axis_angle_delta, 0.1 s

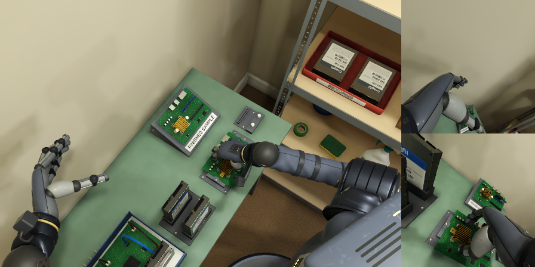R 398 -299 58, 0 2 -100, 99 -11 0, 55, tips 15 12 124, 24 82 126, 7 82 125, -10 40 66, -22 39 60. L 592 9 541, -22 -92 -31, -97 24 0, 96, tips 15 12 123, 21 -106 124, 4 -106 125, -13 -107 122, -28 -104 102. Camera 251 147 1251, 21 -38 -90, -88 -48 0

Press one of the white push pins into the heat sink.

right position: 0.0 0.0 2.2; rotation: 0.31 0.81 -0.49 0.1; gripper: 5.6; thumb: 0.0 -0.1 0.0; index: 0.0 0.1 0.0; middle: 0.0 0.1 0.0; ring: 0.0 0.0 0.0; little: 0.0 0.0 0.0
